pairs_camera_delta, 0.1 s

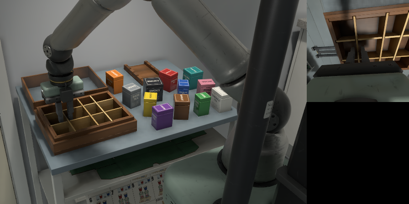R -263 47 1034, -4 86 50, 86 -23 46, 18. Base. Camera 620, 4 -86 -50

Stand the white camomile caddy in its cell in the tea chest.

position x=+1 y=-16 z=-10 | base forward=+0 left=+0 turn_left=+0.0
